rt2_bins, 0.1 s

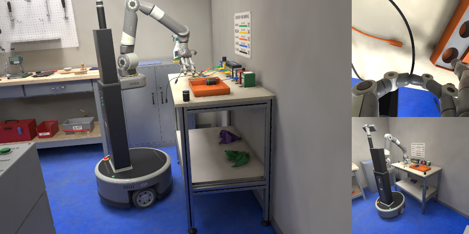R 422 -165 939, -11 -13 -99, -1 -99 13, 0, tips 0 -12 158, 30 94 176, 0 6 159, -30 94 176. Base. Camera -406 -2128 1274, 33 89 -30, 93 -37 -8

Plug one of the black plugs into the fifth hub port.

0 135 126 123 128 129 122 255 128 128 128 128 128 128 128 128 128 128 128 128 128 128 128
